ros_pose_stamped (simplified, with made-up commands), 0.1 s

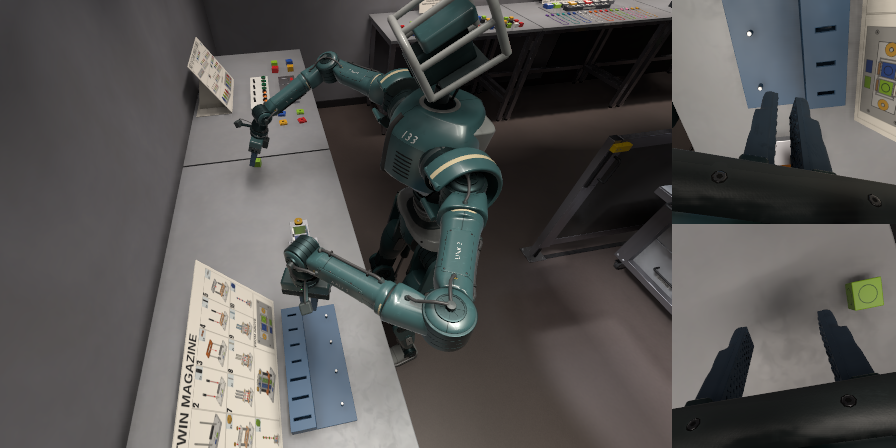R 562 -445 100, 33 -6 -94, -19 -98 0, 54. L 422 302 172, 0 2 -100, 94 -34 -1, 12. Base. Camera 423 713 919, -12 -66 -74, -98 19 -1
right_pose: {position: {x: 0.5625, y: -0.4445, z: 0.1002}, orientation: {x: 0.981, y: -0.092, z: 0.171, w: 0.015}}
right_gripper: {position: 0.0543}
left_pose: {position: {x: 0.4221, y: 0.3024, z: 0.1718}, orientation: {x: -0.819, y: -0.573, z: -0.007, w: 0.009}}
left_gripper: {position: 0.0120}
base: {forward: 0.0000, left: 0.0000, turn_left: 0.000}

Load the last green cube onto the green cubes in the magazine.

right_pose: {position: {x: 0.5594, y: -0.5016, z: 0.0881}, orientation: {x: 0.980, y: -0.099, z: 0.171, w: 0.022}}
left_pose: {position: {x: 0.4224, y: 0.3025, z: 0.1716}, orientation: {x: -0.819, y: -0.573, z: -0.007, w: 0.009}}
base: {forward: 0.0001, left: 0.0001, turn_left: 0.000}
